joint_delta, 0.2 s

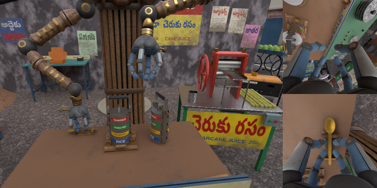R joints 78 63 -147 113 34 -59 -69, 343 -313 43, 0 0 -100, -71 71 0, 36, tips 0 -27 179, 28 0 179, 0 28 179, -28 0 179. L joints 41 100 -106 128 64 -65 -18, 620 81 479, 38 -11 -92, 39 92 5, 49, tips 0 34 179, 34 0 179, -1 -34 179, -34 0 179. Torso joints 626. Base. Camera 1343 -14 680, -92 11 -37, 11 99 0

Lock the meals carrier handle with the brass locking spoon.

R511485500485492500487501t500500500i500500499m500500499r500500500 L500500501500501500500501i500500500m500500500r500500500 B500500500
